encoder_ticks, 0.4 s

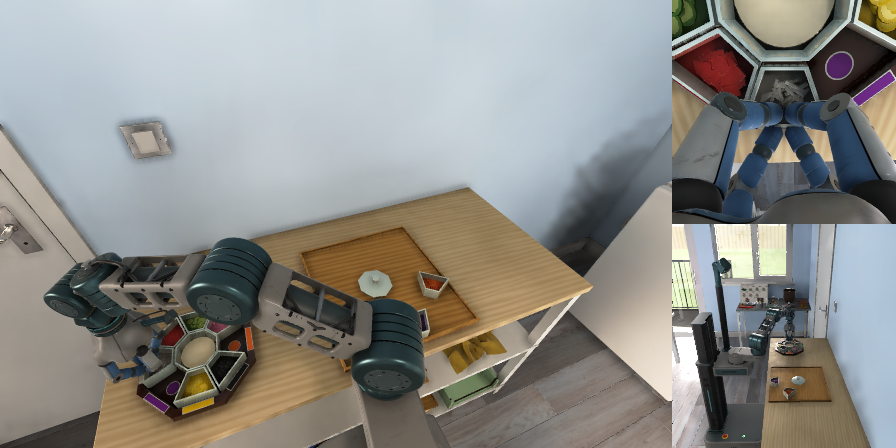R joints 10 -72 54 57 0 69 -71, 459 428 47, 0 0 -100, -69 72 0, 11, tips 0 -15 156, 15 0 157, 0 15 157, -15 0 156. Torso joints 542. Base. Camera 20 135 723, 71 -26 -65, -34 -94 0
2158,1226,2663,2698,2047,2832,1237,11,0,-15,156,15,0,157,0,15,157,-15,0,156,542,0,0,2048

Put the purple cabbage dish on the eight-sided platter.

2157,1226,2653,2699,2048,2841,1236,25,0,-22,158,23,0,158,0,22,158,-22,0,157,542,0,0,2048
